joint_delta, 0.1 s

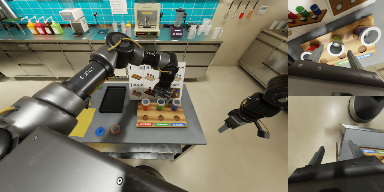R joints 102 43 -114 111 -72 3 117, 485 -310 142, 0 0 -100, -63 77 0, 76. L joints 97 2 -116 74 -67 14 148, 577 63 113, -1 0 -100, -26 -97 0, 76. Torso joints 841. Base. Head 20 49. Camera 124 26 654, 62 23 -75, 34 -94 0

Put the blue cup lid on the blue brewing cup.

R500499500500500500502500 L519530518553489493513497 B500500500
